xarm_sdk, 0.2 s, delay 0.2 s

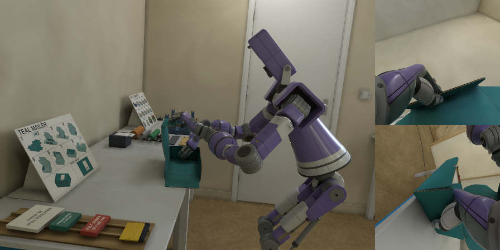R 591 -119 803, 64 3 -77, -11 99 -5, 5, tips 15 36 125, 21 56 125, 4 56 125, -13 57 122. L 628 40 1024, 90 -30 -32, -35 -5 -93, 1, tips 14 -36 125, 21 -49 125, 4 -53 125, -14 -53 123. Base. Camera 348 1611 1314, 13 -97 -19, -99 -14 6
right.set_servo_cartesian([590.9, -118.6, 803.2, -176.5, 39.7, -171.5])
right.set_gripper_position(41)
right.move_thumb(15.2, 36.4, 124.9)
right.move_index(21.3, 55.9, 125.5)
right.move_middle(4.1, 56.3, 125.4)
right.move_ring(-12.7, 56.6, 122.0)
left.set_servo_cartesian([628.4, 40.3, 1023.9, -109.0, -8.6, -105.7])
left.set_gripper_position(5)
left.move_thumb(14.0, -35.8, 124.8)
left.move_index(21.2, -49.3, 125.2)
left.move_middle(4.0, -53.3, 124.5)
left.move_ring(-14.1, -53.1, 123.4)
base.move(0.0, 0.0, 0.0)

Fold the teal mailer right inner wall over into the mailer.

right.set_servo_cartesian([590.8, -120.3, 796.3, -176.3, 40.1, -171.3])
right.set_gripper_position(0)
right.move_thumb(15.4, 50.5, 120.4)
right.move_index(20.4, 46.1, 121.6)
right.move_middle(4.7, 50.4, 122.6)
right.move_ring(-12.5, 55.4, 121.6)
left.set_servo_cartesian([601.6, 36.5, 1046.4, -118.9, -13.1, -104.0])
left.set_gripper_position(3)
left.move_thumb(15.2, -43.6, 122.8)
left.move_index(21.2, -47.6, 124.7)
left.move_middle(4.0, -53.1, 124.4)
left.move_ring(-12.2, -45.2, 120.3)
base.move(0.1, 0.1, 0.0)
